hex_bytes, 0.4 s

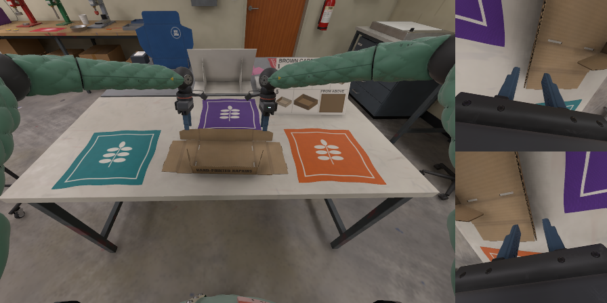R 172 510 666, -1 96 -27, 0 27 96, 40. L -187 509 672, -1 96 -27, -3 -27 -96, 40. Base. Head 0 45. Camera 587, 0 71 70, 100 0 0

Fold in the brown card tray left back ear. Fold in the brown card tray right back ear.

80580098080C803808A3380480597B800800800A33800800800800800
